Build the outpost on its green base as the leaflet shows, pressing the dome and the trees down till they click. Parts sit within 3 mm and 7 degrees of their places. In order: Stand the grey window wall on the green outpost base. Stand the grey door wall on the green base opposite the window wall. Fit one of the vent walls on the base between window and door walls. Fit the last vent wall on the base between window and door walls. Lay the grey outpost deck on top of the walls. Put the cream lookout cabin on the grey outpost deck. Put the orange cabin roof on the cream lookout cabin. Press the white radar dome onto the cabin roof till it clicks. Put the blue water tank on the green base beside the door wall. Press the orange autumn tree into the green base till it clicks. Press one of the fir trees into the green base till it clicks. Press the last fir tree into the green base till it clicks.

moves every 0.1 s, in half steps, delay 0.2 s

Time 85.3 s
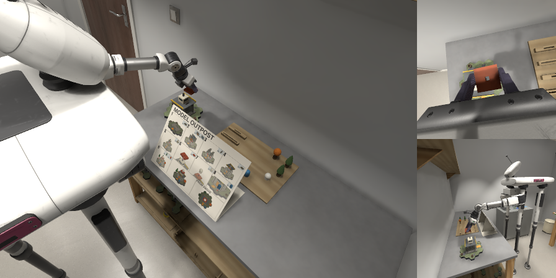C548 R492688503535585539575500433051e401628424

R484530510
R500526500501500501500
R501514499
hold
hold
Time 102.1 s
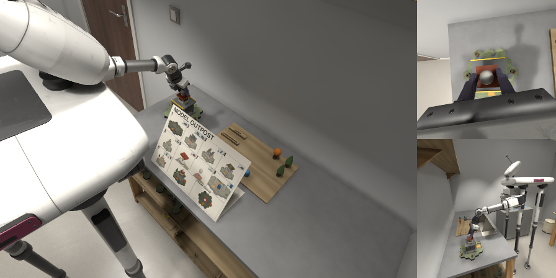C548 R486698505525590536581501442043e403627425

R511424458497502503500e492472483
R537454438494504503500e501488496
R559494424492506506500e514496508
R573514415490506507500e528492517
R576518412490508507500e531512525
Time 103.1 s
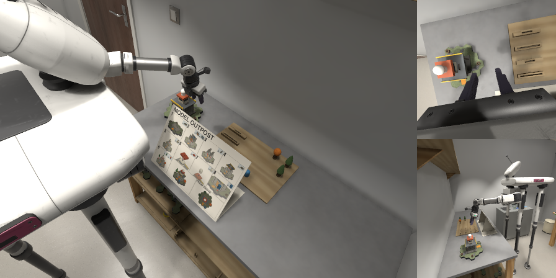C548 R509689472521595525576501435040e413622429

R571526415493508507500
R571528415492508506500
R569528414490506507500
R572528414492506508500
R572528414493506507500
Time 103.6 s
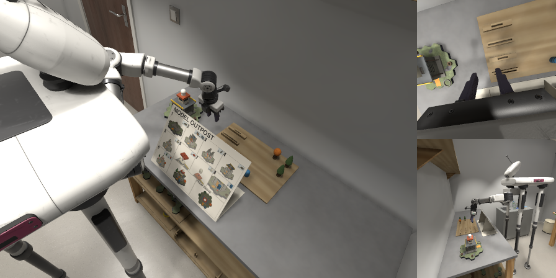C548 R528696450516597517572501431040e432621437

R571530415493506507500
R569532417493508507500
R569534417493508507500
R569536417492506506500
R569536417492506506500
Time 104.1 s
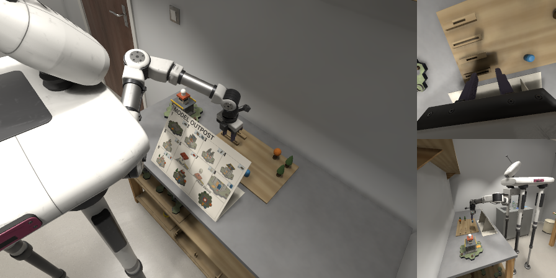C548 R546704428509599510568501426040e457624440

R566536419493506507500
R562542424494506506500
R555546433494506506500
R535548459
R514546483
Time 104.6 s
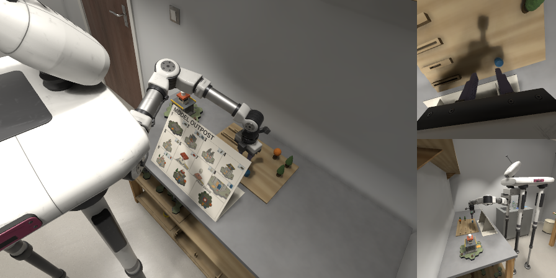C548 R563714407504600504564500423040e482632438

R501530499
R499514501
hold
hold
hold
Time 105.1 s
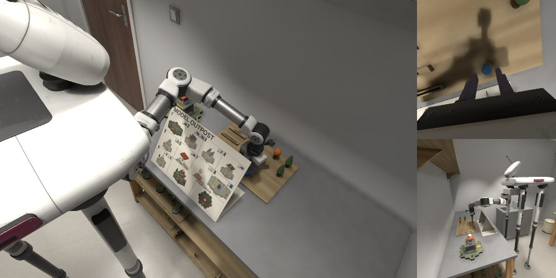C548 R566722404503600502563500422040e485636437

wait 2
R503518500
R503534500
R501538501
R499530501500500500495
R500518500
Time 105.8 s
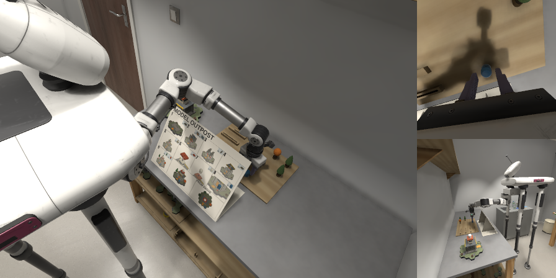C548 R567727404503600502563500422040e486639437

R500508500
R500502500500500500495
hold
R500500500500500500495
hold
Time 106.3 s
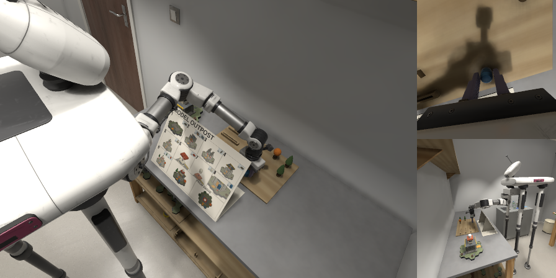C548 R567730404503600502563500422031e487640437

R500500500500500500495
hold
R500500500500500500495
hold
R499496501
R496474504
R487450513
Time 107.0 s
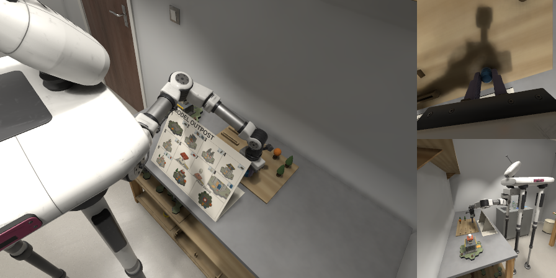C548 R567730404503600502563500422025e487640437

R462448535
R436462558
R419474572499498501500e401484523
R417480575
R415484576500498500500
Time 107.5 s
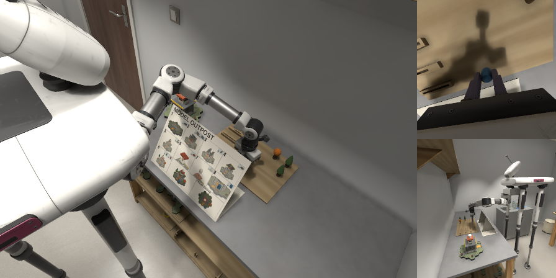C548 R555719415503600502563500422025e471633441

R417486578
R415488576501498501500
R415490576501498501500
R415492576500498500500
R417494578500498500500
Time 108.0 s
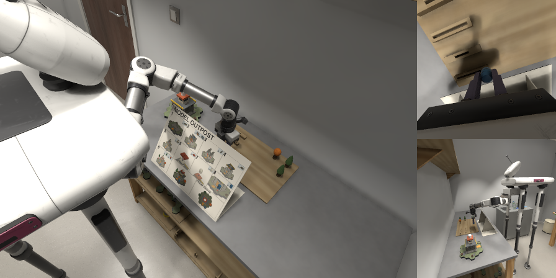C548 R535716432503600502564500423025e445630441

R417494578
R415494576500498500500
R414496578500498500500
R414498578
R415500576501498501500
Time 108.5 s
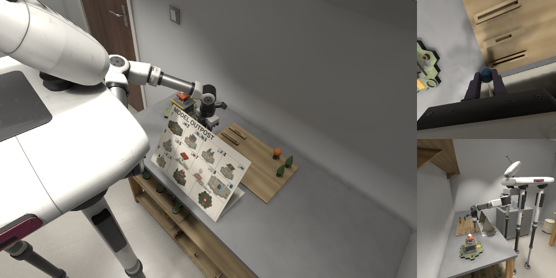C548 R513714452503600502565500424025e424629436

R415502576
R417504578500498500500
R418506576500496500500
R425514569
R436524558
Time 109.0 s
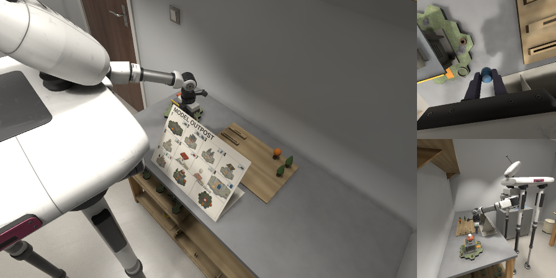C548 R491714472503600502567500425025e411631431

R463534534
R486538511
R500526500
R500512500
hold
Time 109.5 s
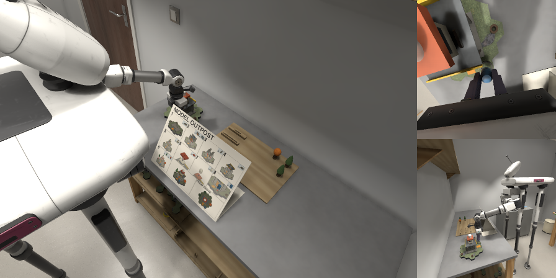C548 R480722482502600502567500426025e408636430

hold
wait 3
R501512499
R501524499501500499500
R501528501
R499524501
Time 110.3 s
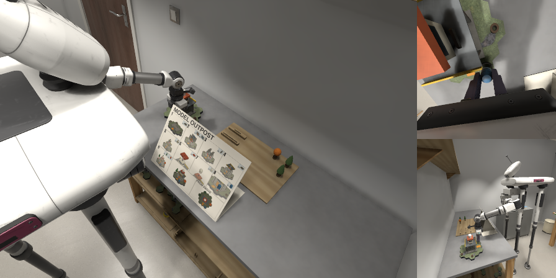C548 R480725482503600502567500426025e408637431

R500516500
R500510500
hold
hold
hold
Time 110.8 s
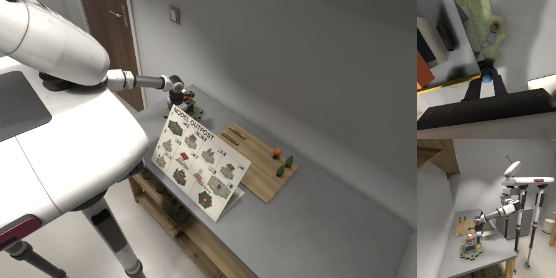C548 R480728482503600503567500426025e408639431

hold
hold
R500504500500500500511
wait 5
R500484500
R500458500
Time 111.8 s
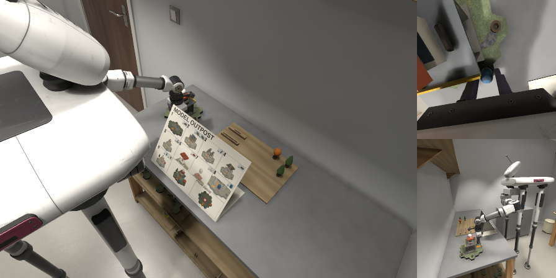C548 R480729482503600503567500426036e408640431

R508434494501500499513
R527420487501498499500
R555430476503496497500
R583456465504494496500
R600478456506494494500
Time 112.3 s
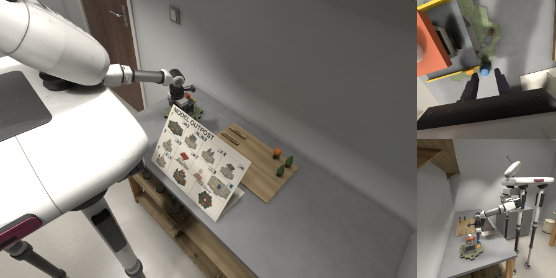C548 R484714481504600504568500427036e409631430

R606484456507494493500
R606486456507494493500e555496524
R605486455507494493500
R605488455507494493500
R606490456507494493500
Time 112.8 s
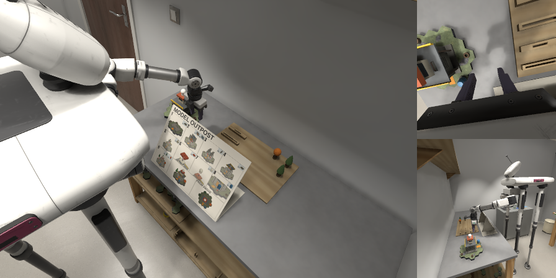C548 R510709469509599510572501431049e423628436

R606492456507494493500
R606494456507494493500
R603494456507494493500
R603494456507494493500
R606494456507494493500
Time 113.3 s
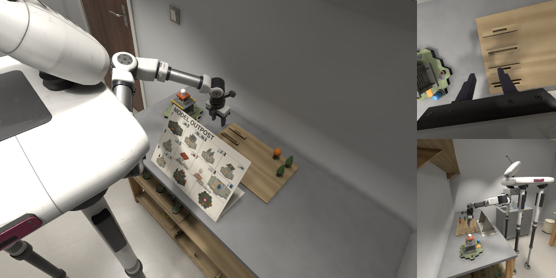C548 R540706457515597518576501435049e444626440

R606496456507494493500
R605498455510494493500
R603498456510494493500
R605500455508494494500
R605502457507494493500
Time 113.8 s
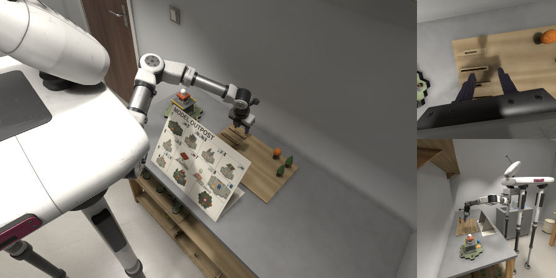C548 R565705446519595525579501439049e469627440

R606504456507494493500
R603504456508494494500
R600510456508494494500
R596516460508494494500
R572526470507496496500
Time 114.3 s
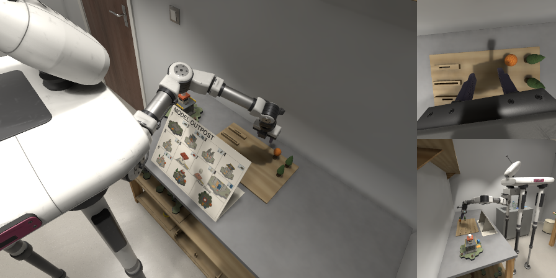C548 R592706435522592533583501444049e495631432

R535538484
R508538497
R501522501500500497500
R500508500
hold
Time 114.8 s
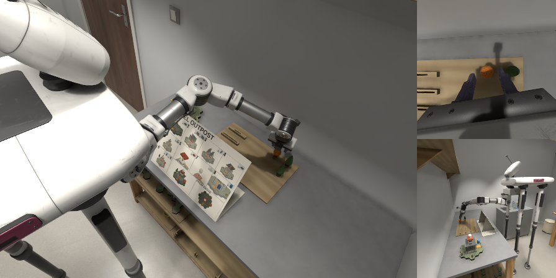C548 R604714430523590537584501446049e505637427

hold
hold
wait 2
R501516504
R503532508
R503538508
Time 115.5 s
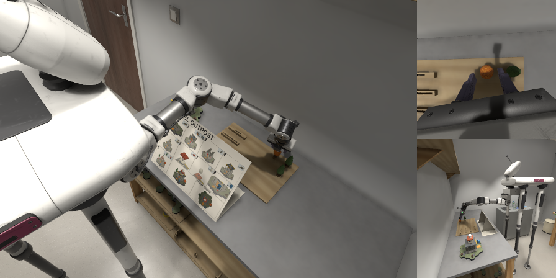C548 R604716431524590537584500446049e505637427

R504530507
R503522506
R501518504500502500495
R500514503
R501508501500500500500
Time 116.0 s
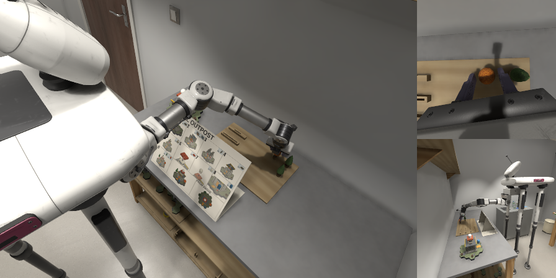C548 R605723432524590537584500445049e506642427

hold
R500500500500500500495
hold
R500498500500500500495
hold
